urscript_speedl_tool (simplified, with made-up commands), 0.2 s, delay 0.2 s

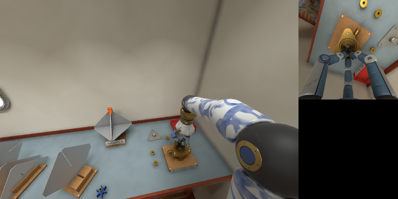R 179 526 402, 1 100 0, -18 0 98, 8, tips 0 -12 146, 10 6 146, -10 6 146. Base. Camera 668, 0 54 84, 100 0 0

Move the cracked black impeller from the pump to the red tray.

speedl(in_tool([-0.065, 0.141, -0.004, 0.02, 0.00, 0.06]), a=5)
rq_move(255)
set_thumb([0.000, 0.000, 0.000])
set_index([0.000, 0.000, 0.000])
set_middle([0.000, 0.000, 0.000])
set_base([0.000, 0.000, 0.00])
